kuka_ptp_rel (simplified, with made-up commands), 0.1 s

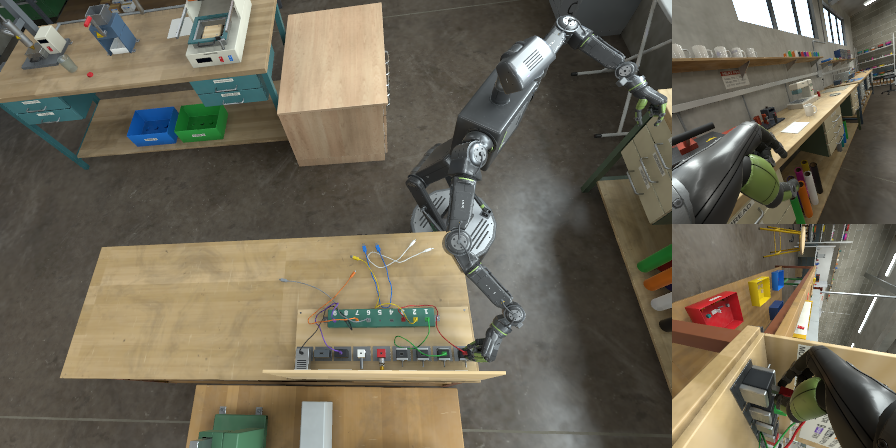R joints 48 62 -56 54 13 -78 36, 397 -752 73, -61 -53 -59, 64 -77 4, 0, tips 13 36 124, 16 59 126, 7 44 65, -10 42 58, -21 41 52. L joints 93 94 -102 107 122 -14 -12, 499 384 229, 42 -46 -78, -88 0 -47, 20, tips 15 -22 124, 15 -71 126, 7 -43 74, -10 -40 66, -21 -39 60. Torso joints 467. Base. Camera 282 -1035 1492, -38 26 -89, 77 62 -15

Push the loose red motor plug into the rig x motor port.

R: PTP_REL {A1 0.38, A2 -0.71, A3 -0.45, A4 -0.96, A5 -0.81, A6 -0.16, A7 -0.38}
R: GRIP(0.0)
L: GRIP(20.5)
